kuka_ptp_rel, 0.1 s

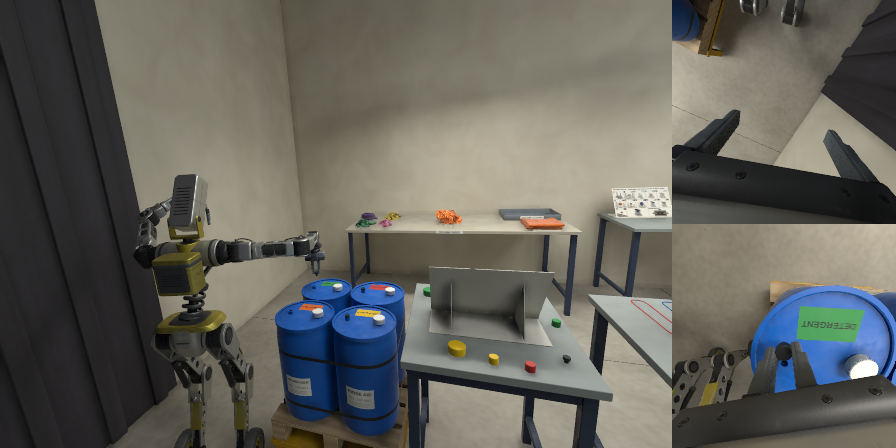R joints 77 89 -82 89 -90 85 0, 363 -535 82, 0 0 -100, 1 -100 0, 20. L joints 122 28 -87 70 -68 115 -133, 469 169 386, 0 0 -100, 0 100 0, 110. Torso joints 415. Base. Camera -1282 -799 712, 97 8 -21, 6 -100 -8

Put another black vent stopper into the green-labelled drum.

R: PTP_REL {A1 -0.03, A2 0.02, A3 -0.03, A4 -0.09, A5 0.05, A6 -0.07, A7 -0.11}
R: GRIP(8.4)
L: PTP_REL {A1 0.03, A2 -0.09, A3 0.00, A4 -0.01, A5 0.02, A6 0.01, A7 0.08}
SET_base({forward -17.6, left -0.4, turn_left 0.39})
